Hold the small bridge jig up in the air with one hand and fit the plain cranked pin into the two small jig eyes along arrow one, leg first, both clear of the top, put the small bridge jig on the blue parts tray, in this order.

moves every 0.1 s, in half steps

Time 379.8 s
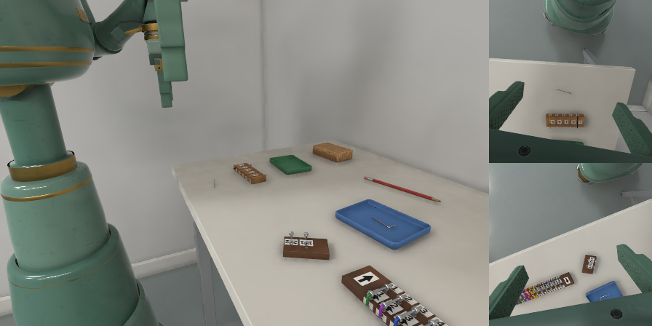C520 R481505334500600500480500598110e434436280 L456523419500600500479500598110e398487459

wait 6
R500502500 L500502500
R500512500e502510498 L500512500e500514498
R498528500e504522499 L500528500e498530498
R498540500e504534499 L498542500e500542500
R500550500e504542501 L498550500e501544506
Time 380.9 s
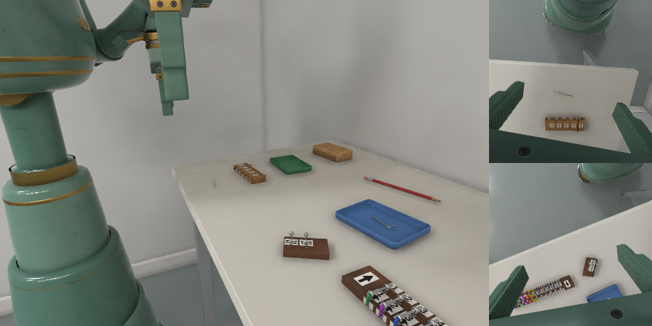C520 R481511334500600500480500598110e435440280 L456529419500600500479500598110e398492459

R500550502e504544501 L500550502e506544513
R500548502e504542501 L500548502e512542518
R500542500e502540498 L500544500e512542518
R500540500e502538498 L500542500e509542509
R500544500e502540498 L500542500e503544505
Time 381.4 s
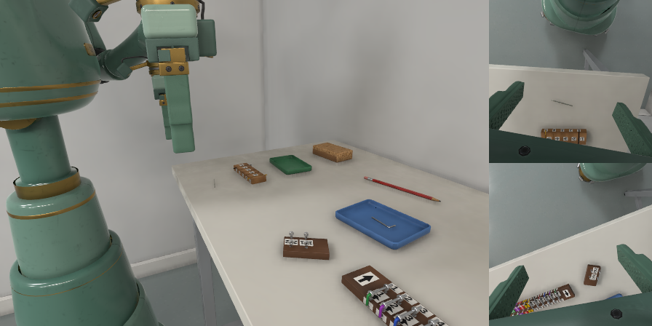C520 R481523334500600500479500598110e436451280 L456542419500600500479500598110e400503463

R500542500e502540498 L500540500e500544500
R498542500e502540498 L500542500e500544500
R498542500e502538498 L498542500e500544500
R500542500e504538499 L498542500e500544500
R500534500e504536499 L500536500e499544496
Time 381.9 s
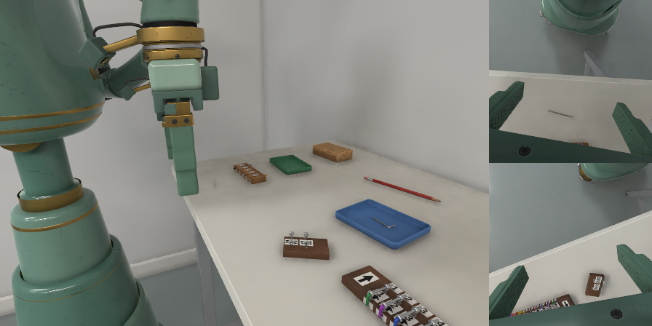C520 R481535334500600500480500598110e436462280 L456553419500600500479500598110e400515463

R500522500e503526496 L500522500e499538492
Le499520494
hold
hold
L500502502
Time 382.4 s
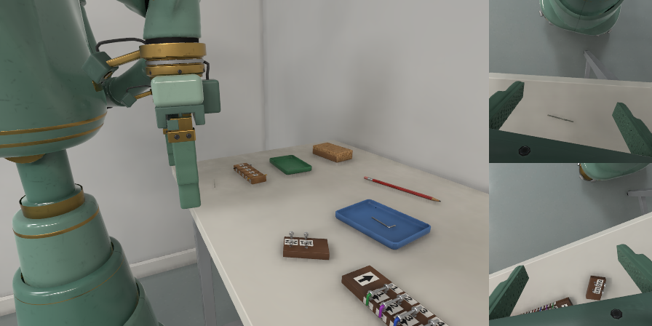C520 R481537334501600500480500598110e437465279 L456555419500600500479500598110e400519461

hold
R500500502500498500500 L504500501500498500500
R504502503500490500500 L512498500495492503500
R510504503500482500497 L522496499491486507495
R515506506500474500500 L535494499489482508500
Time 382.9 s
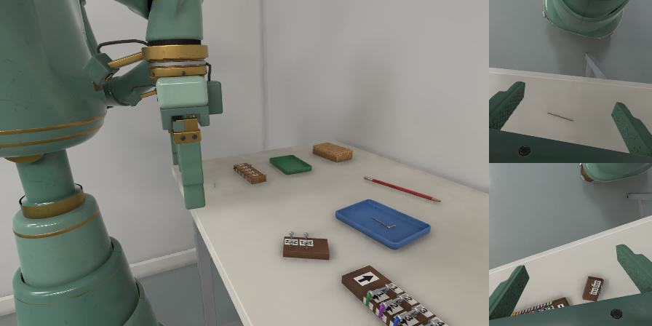C520 R482538334500600500473500596107e437466280 L458555419498600497474502597105e402519460

R519506509500468500497 L543490498486478510496
R521508507500466500500 L549490497484474512500e546484501
R521508507500464500500 L553488497482470514497e555480514
R521510507500462500500 L555490500482470514500
R521510509500462500495 L553488499482470514496
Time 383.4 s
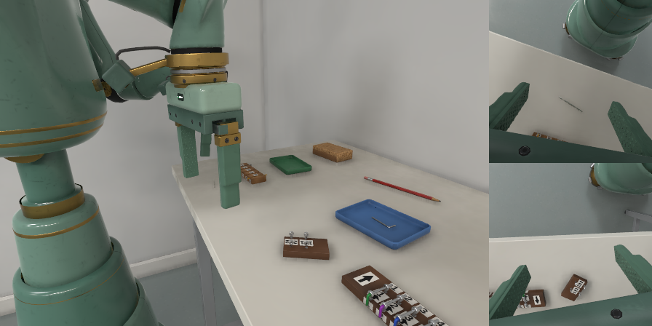C520 R488540336500600500444500583104e440470283 L471553418489598482452511587098e413514460

R521508507500462500500 L553488497482470512500
R521508507500462498500 L555488498482470512497
R521508509500462498500 L555488500482470512500
R521508509500462500495 L555488500482470512496
R523508507500462500500 L555488498482470512500
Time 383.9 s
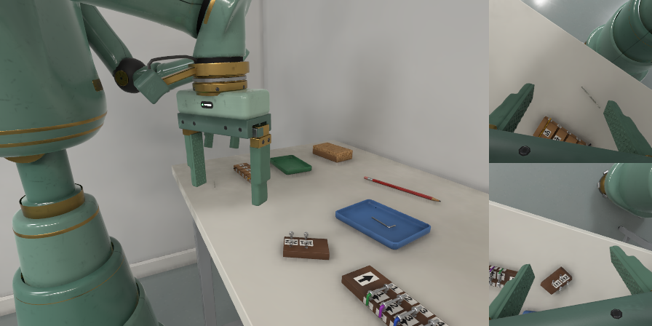C520 R494542338500600501419500559094e443475287 L485550417485592463429516568087e424508459

R523508507500462500500 L557488498482470512496
R521508509500462500500 L557486498482472512500
R519510509500462500496 L557486498482472512497
R521510509500464498500 L557488500482470512500
R521508507498464498497 L557488500482470512496
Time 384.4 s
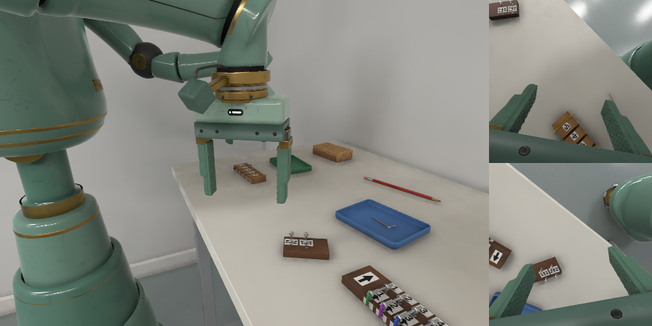C520 R499545340500600501404500528090e447478291 L500547416486582445412515545080e436498459

R521508507500462498500 L555488500484472512500
R521508507500462500500 L548488501486474510500
R523508507500462500500 L540492500489478508500
R521508507500462500495 L530494500491484505500
R521508509500462498500
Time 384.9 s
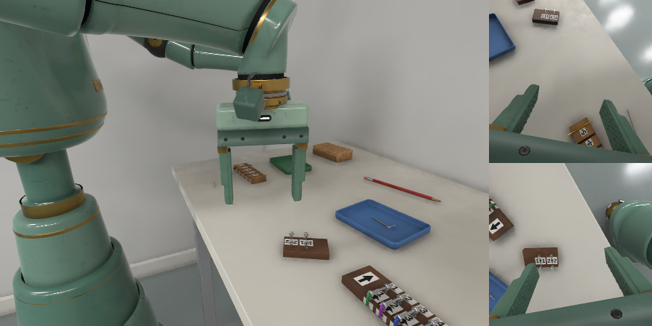C520 R505547342500600501400500493082e450481296 L511545416491574433404510524076e446486460

R521508507500464498500 L504498503
R521508507500462500500
R521508507498462500496
R521508509498462500500
R521508509500462500497
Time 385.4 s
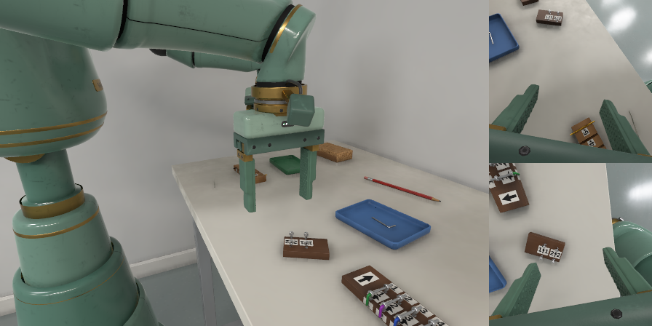C520 R511550344500600500408500460078e454484301 L512545416492574433403511523076e446486461

R521508507500462498500
R523508507500462498500
R521508509500462500500
R521508509500464500495
R521508507500462500500
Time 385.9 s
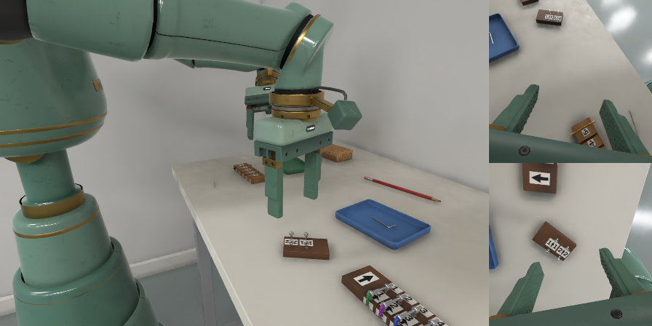C520 R517552346499600500427500431070e457485307 L512545416492574433403511523076e446486461

R521506507500462498500
R521508507500462498500
R521508507500462500495
R521508507500462500500
R521508509500462500500
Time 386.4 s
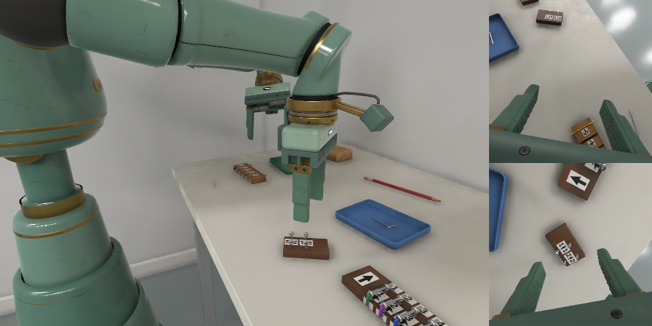C520 R523555347500600500455500411065e461486313 L512545416492574433403511523076e446486461

R521510507500464498500
R519514507500468498497
R516520504500474500500
R509526505500480500500
R504528503
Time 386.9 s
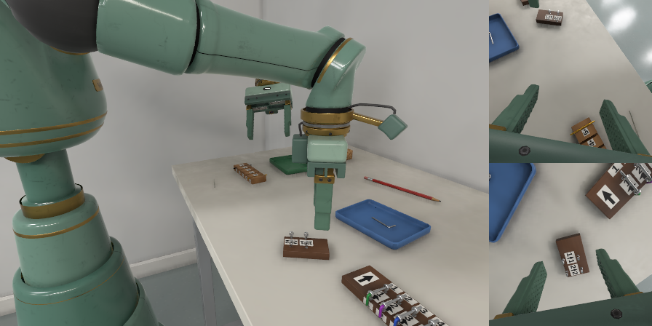C520 R527559349499600500480500402062e464488319 L512545416492574433403511523076e446486461

R500524500498496498500
R500514500
hold
hold
hold
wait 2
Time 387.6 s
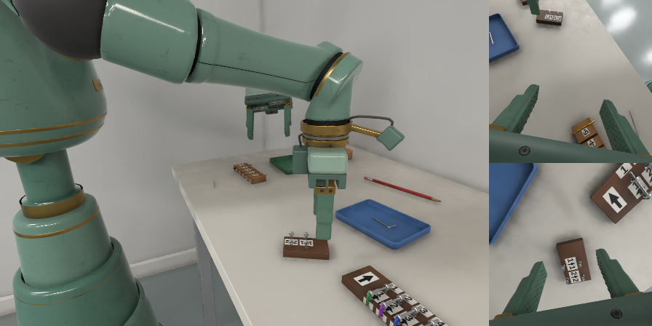C520 R528563349500600500482500402062e464489321 L512545416492574433403511523076e446486461

L500498500
Le498508500
hold
R500498500e499510494 Le494522501
R500496500e499512492 Le494526501
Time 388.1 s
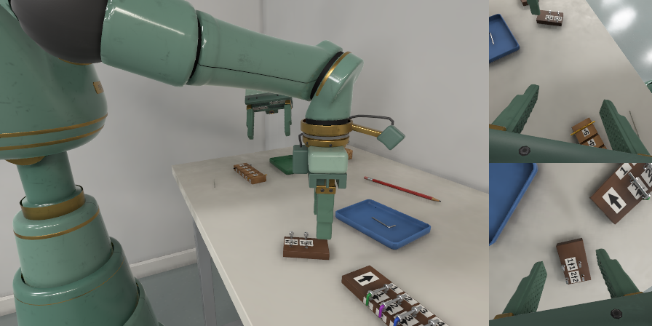C520 R528563349500600500482500402062e464490320 L512545416492574433403511523076e446488461

Re501514490 Le494530499
Re501512490 Le496528499
Re501516490 Le496532499
Re502518488 L498498500e496536499
Re504518488 Le496536499
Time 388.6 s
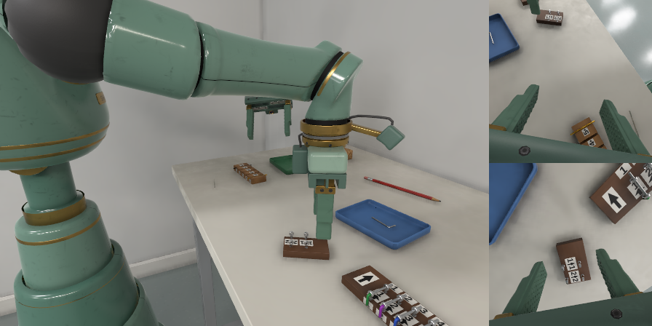C520 R528563349501600500482500402062e464494317 L512544416492574433403511523076e444496461

Re504518486 Le498538500
R500498500e504520486 L498498500e498540498
Re506522487 Le500540498
Re506522485 Le502540498
Re506524485 Le504542499
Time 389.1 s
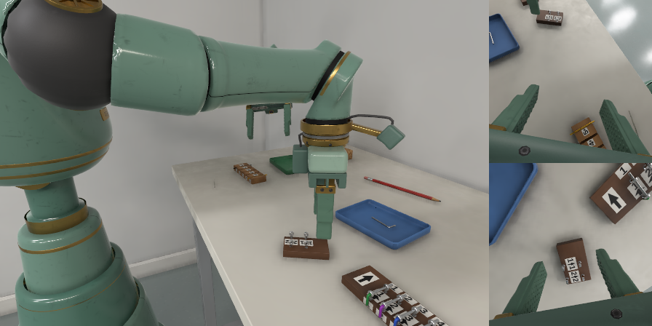C520 R528563349501600500482500402062e465499314 L512544416492574433403511523076e444507460

Re508526485 Le506544499
Re508526485 Le506544499
R500498502e508526485 Le508542499
Re510526487 Le510540501
R500498500e510526487 Le510540501
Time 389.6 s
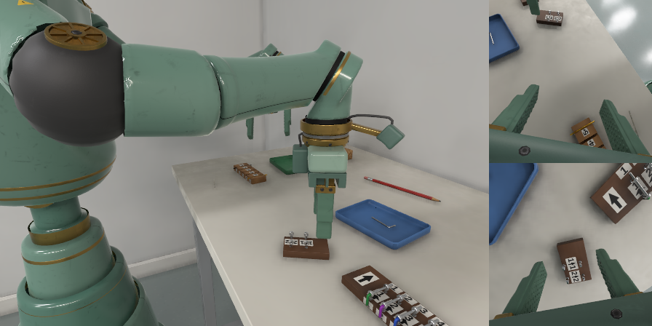C520 R528562349501600500482500402062e467506310 L512544416492574433403511523076e445519460

Re510524487 L498498500e512540504
R500498500e510524487 Le514540504
Re512524488 Le515538506
Re512524488 Le517538508
R500498500502500502500e512524488 Le519538511
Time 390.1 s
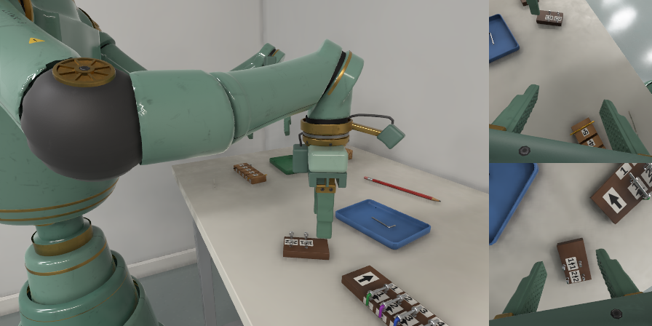C520 R528562349501600500482500402062e469512306 L512544416493574433403511523076e448529461

Re512524488 Le518538513
Re514522490 Le520534517
Re514520490 Le521532519
Re514520490 Le521532519
R500500500500500500500e514520490 Le523530522
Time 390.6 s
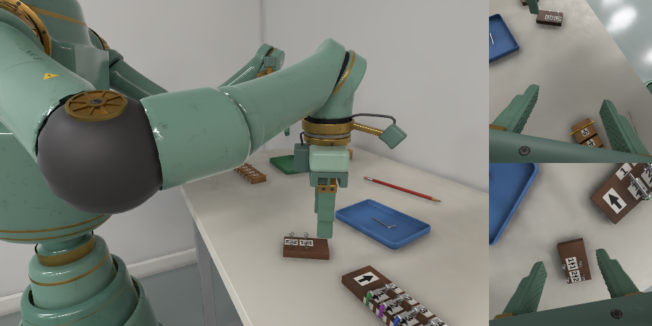C520 R528562349500600500482500402062e473518303 L512544416493574433403511523076e453538466

Re514520490 L500498500e527526536
Re513520492 L498498500e529520553
Re513520492 L498498500498502500500e530514561
Re515520492 Le530510561
Re515518492 Le530506557
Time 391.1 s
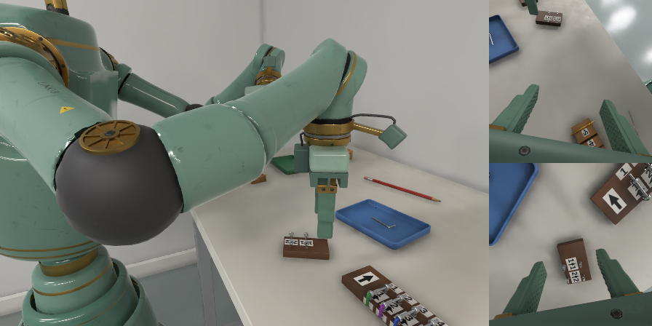C520 R528562349500600500482500402062e476523301 L512544416492574433403511523076e461544478

Re515518492 L498498500500500502500e531502555
Re515518494 Le529500551
Re515518494 Le528500546
R500500500e515518494 Le526500542
Re515518494 L500500502e525500536
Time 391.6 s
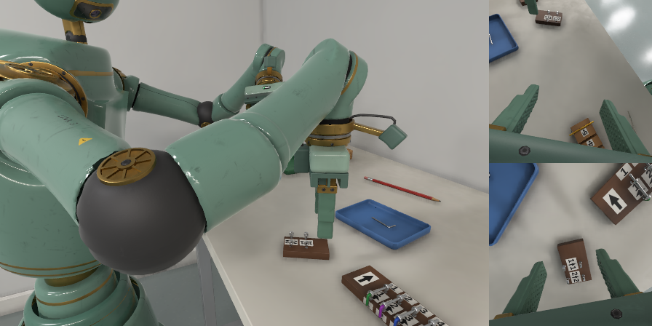C520 R528562349500600500483500402062e480528299 L512544416492574433403511523076e469544491

Re515516496 Le524500532
Re515516496 Le522500529
Re512514498 Le521498525
Re512512498 Le517496523
R500500500e510510499 Le513496520
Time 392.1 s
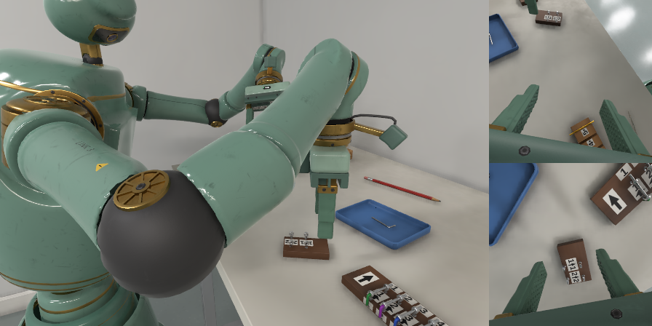C520 R528562349500600500483500402062e483532297 L512544416492574433403511523076e474543498

Re508510499 L498500500e512498516
Re508508499 Le510498514
Re506508499 Le508498511
Re506506499 Le507498509
R498502500
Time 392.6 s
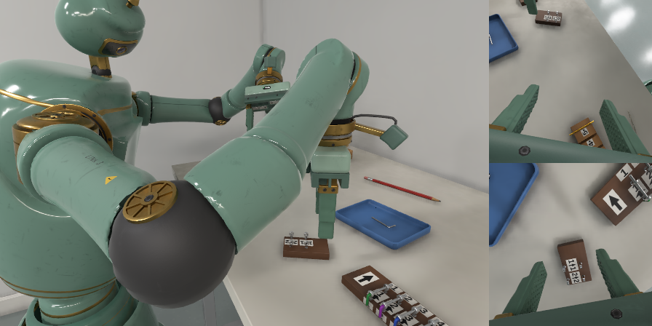C520 R528562349500600500483500402062e485534297 L512545416492574433403511523076e477542501

Re504506501 Le505500507
hold
L500504500
L500500500
hold
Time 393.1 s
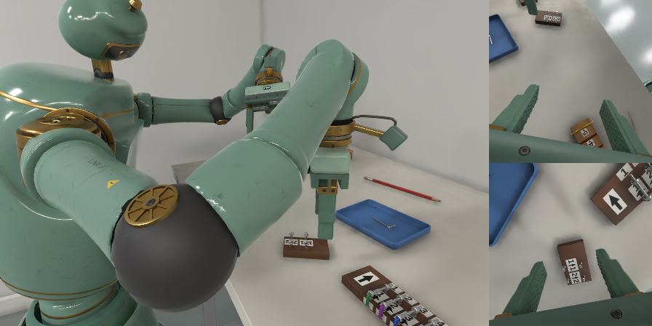C520 R528563349500600500483500402062e485535297 L512545416492574433403511523076e478542502

hold
hold
R498506500
R496514499
R496522499e497504495
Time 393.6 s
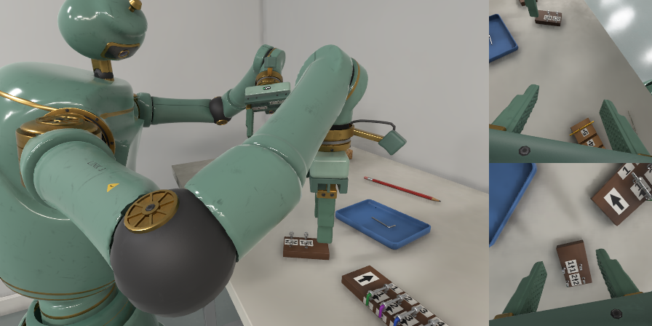C520 R527565349500600500483500402062e485536297 L512545416492574433403511523076e478542502

R496528499500500500496e495500493
R498528500
R496526499500500500494
R496526499
R498524500
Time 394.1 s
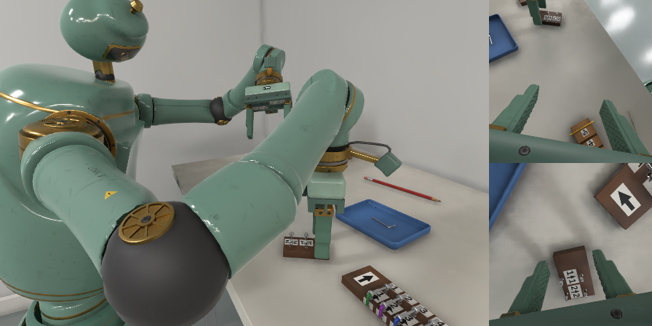C520 R527572349500600500483500402054e484538295 L512545416492574433403511523076e478542502

R500518500
R498514500
hold
R498502500500500500497
R500498500500500500497
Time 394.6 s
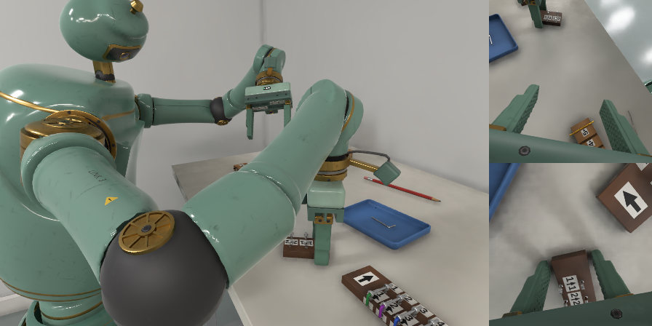C520 R527575349500600500482500402051e483539295 L512545416492574433403511523076e478542502

R500498500500500500460
R500500500500500500460
R498500500500500500490
R498500500498500500490
R498500500498500500490
hold
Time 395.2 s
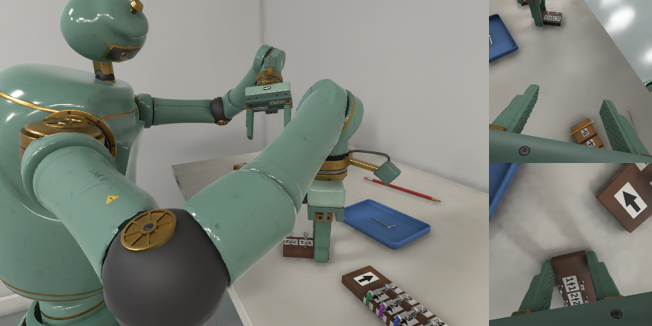C520 R527575349499600499483499402039e484539295 L512545416492574433403511523076e478542502

R500500500
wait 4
R500486500
R500472502500502498500
R499462506500506498500 L498498500
R499460510500512500500
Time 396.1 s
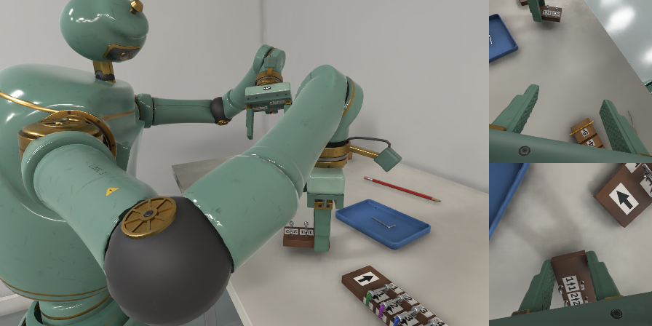C520 R527569350500600499480499402039e484537296 L512545416492574433403511523076e478542502

R499464518500520502500
R499470524500528500500
R498476530500532500500
R497480534500536500500
R499484534500538500500
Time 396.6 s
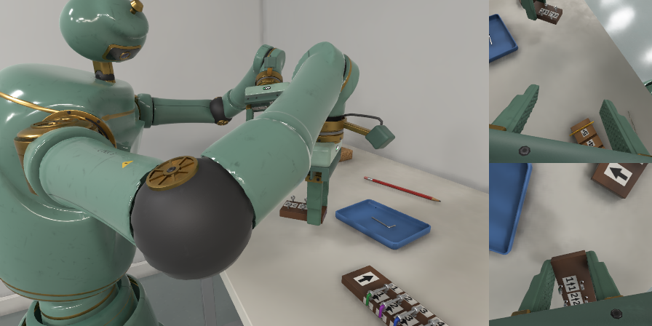C520 R527563357499600499454499411039e488530300 L512545416492574433403511523076e478542502

R499486534500540498500
R499484534500540498500
R499484534500538500500
R499484536502538500500
R499484536502538500500 L500498500498498500497
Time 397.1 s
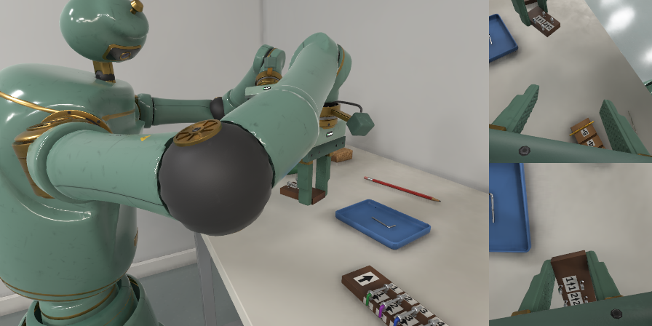C520 R527559366500600500425500433039e493525305 L512545416492574433403511523076e478542502

R499484534500540498500 L509496493495494503500e500494500
R499484534500540500500 L522492485493488505495e503490494
R499484534500538500500 L534488477489482508500e506490489
R499484534500538500500 L540486471486478510495e506492487
R499484534500538498500 L545488466484478510500e508490485
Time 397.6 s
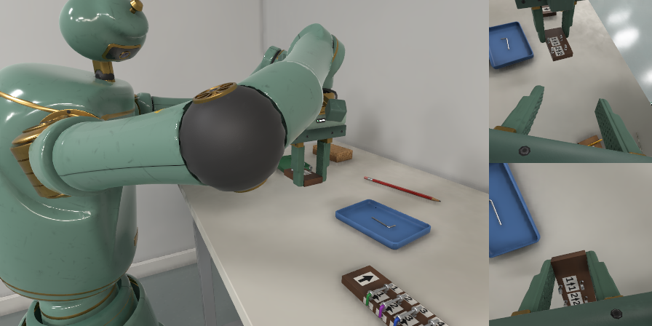C520 R527555375499600500407499464039e496518312 L520543411497567426401505509064e479540500

R497484534500540498500 L544490464487478508500e508490483
R499486532500538500500 L535498465489482506500e507496483
R500486530500534500500 L523504467491486505500e505502482
R498488526500528500500 L512510471
R497490520500522498500 L503510476498496502500
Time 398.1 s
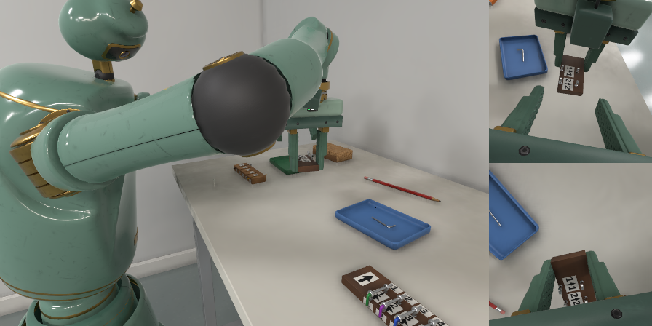C520 R527552383499600500400499494039e498512318 L526544402502562421400500497064e481539495

R499494510 L500508486
R499496504502504500500 L501502496
hold
R498500500500500500500
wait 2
R498498500 L498498500
L496498499
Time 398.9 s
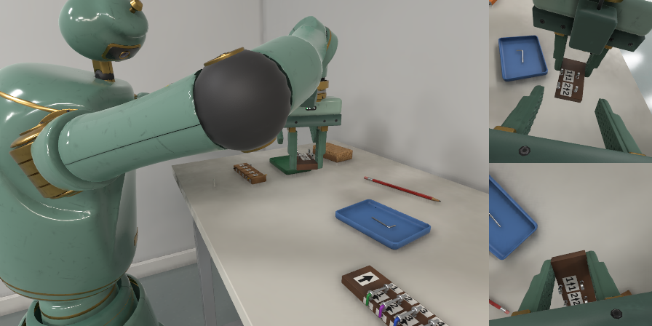C520 R527552384500600500400500497039e498511319 L527544401502561421400500497064e481540494

R496496499
hold
R498498500
hold
L500502498500500500497
L499508492498500498500
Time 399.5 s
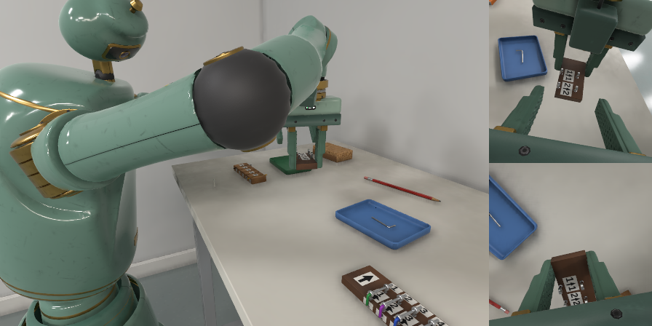C520 R527551384500600500400500497039e498511319 L527544401502561421400500497061e481540494

L500514486
L499518482
L499518480500498498493
L499518480
L501514482
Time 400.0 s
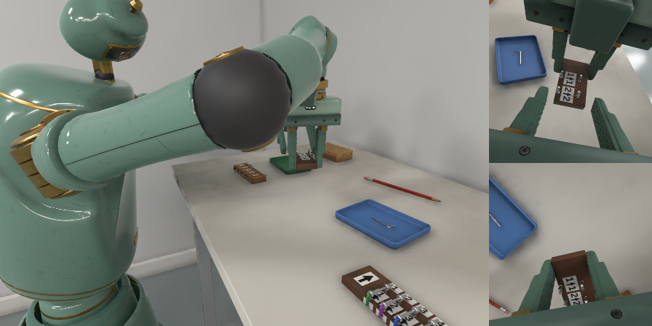C520 R527551384500600500400500497039e498511319 L527549397504561421400501496054e481543492

L500510486
L499506490
hold
L498498500498500500497
L498498500498500500460
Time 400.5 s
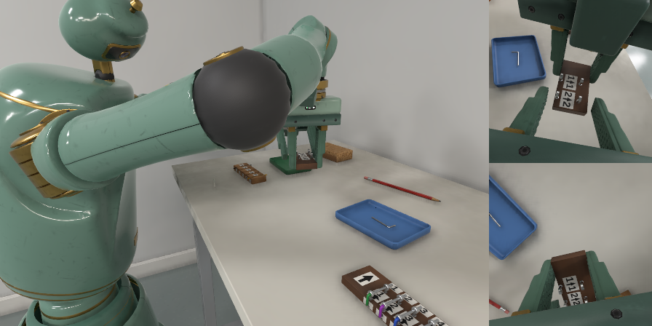C520 R527551384500600500400500497039e498511319 L527551394504561421400501496051e482544490

L498498500500500500460
L500498500500500500490
L500498500500500500490
L500498500500500500490
hold
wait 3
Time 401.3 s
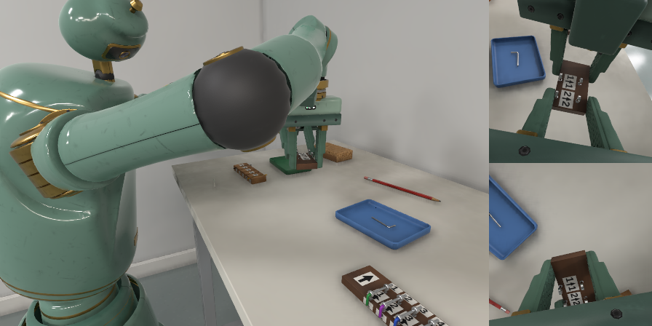C520 R527551384500600500400500497039e498511319 L527551394504560420400501496039e482544490

R498500500500500500515
hold
hold
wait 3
R498492500
R498482500
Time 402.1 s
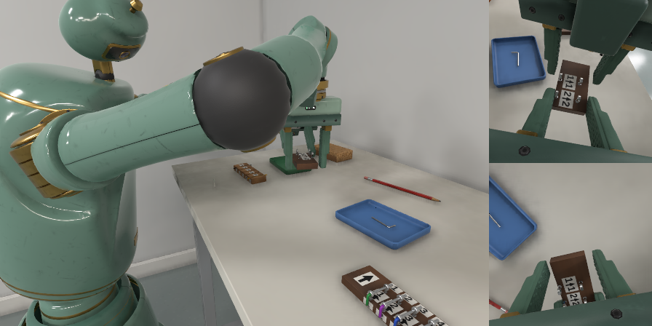C520 R527551384499600500400500497054e498511319 L527551394504560420400501496039e482544490

R500472498
R503468496500502500500
R506470487500508500497
R514478476500514500500
R522490463500522500497 L498500500
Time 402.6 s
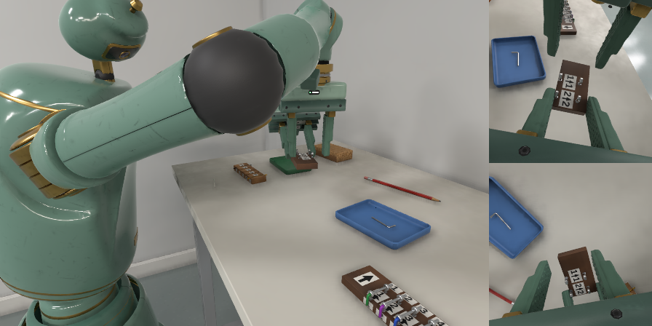C520 R529544381499600500400499503051e497507319 L527551394504560420400501496039e482544490

R531504452498530500500
R536514449498534500496 L498498500496500497500
R537518453500536498500 L498494500491500495500
R537520465500538498496 L498492502485502492500
R538520475500538500500 L498490502480502487500
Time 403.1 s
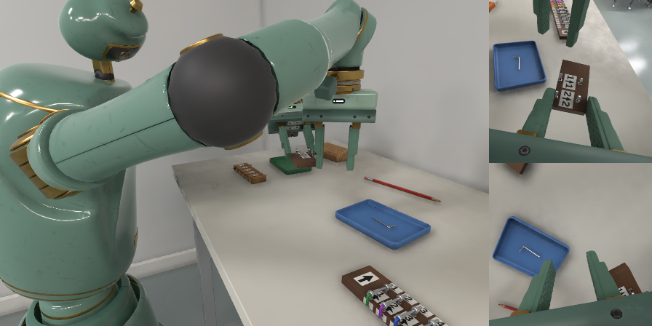C520 R538548369500600501405499533040e495509314 L527550394505556417400504496039e481547492

R536520485498538500497 L499490504476502484500
R536520489498538498500 L497490504474504484500
R537520493500538498496 L496490501476504486500
R537520493500538498500 L498492502479502489500
R537520493500538498496 L498494502487502492500
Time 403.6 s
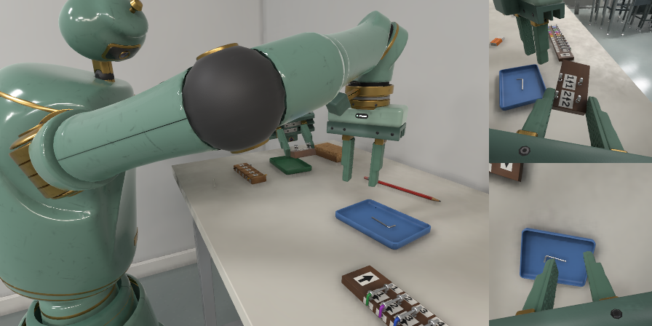C520 R548553367499600500422499563033e497511317 L527548395509536407401516497039e477559494

R536520491500538498500
R535520493500538500497 L498498498498500500500
R537520493500538498500
R537520493498536498496
R533522493498534498500
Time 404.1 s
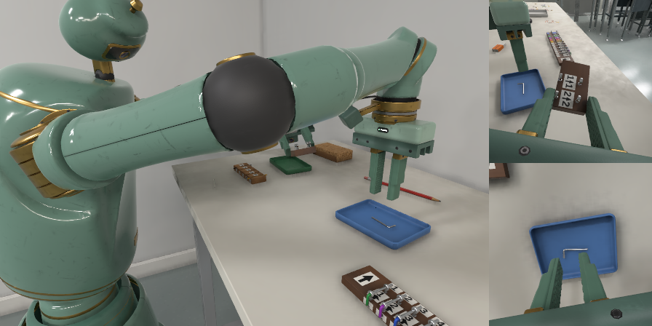C520 R558559365499600500448499586022e500512322 L527548395509533406401517497039e476560494

R529526494500530498500
R521530495500524498500
R515532496500516500500
R508530499500510500500
R502522500
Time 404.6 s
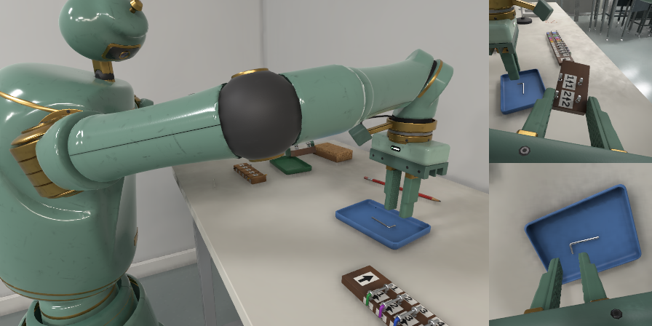C520 R564567364499600500466499594022e503516326 L527548395509534406401517497039e476560494

R498508500500500498500
R498500500
hold
hold
R498504502500498500496
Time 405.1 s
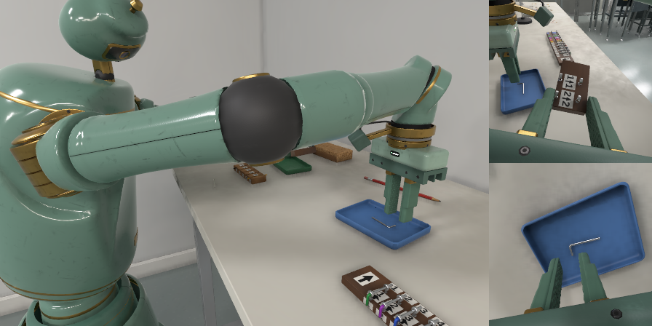C520 R564568364500600500466500594022e503517325 L527548395509533406401517497039e476560494

R498510502500498500491
R498514502500496500500
R499516504
R499514504500498500500
R500512502500498500500
